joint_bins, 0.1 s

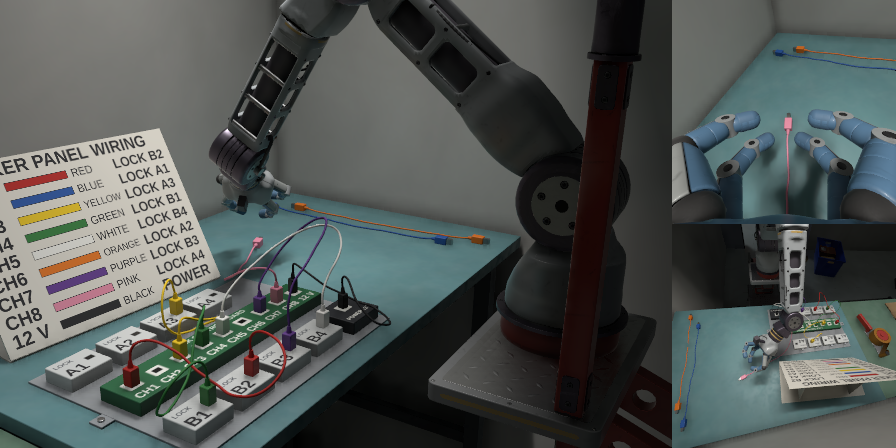R joints -2 43 106 86 -46 60, 943 -158 102, 43 -70 -57, -89 -43 -14, 46, tips 18 -30 130, 18 31 129, -18 20 147, -18 -20 147. Torso joints 391. Base. Camera 50 986 533, 50 -81 -31, -85 -53 1

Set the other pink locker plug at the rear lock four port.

127 138 119 132 120 122 93 128 128 128 128 128 128 128 128 128 128 128 128 128 128 128 128
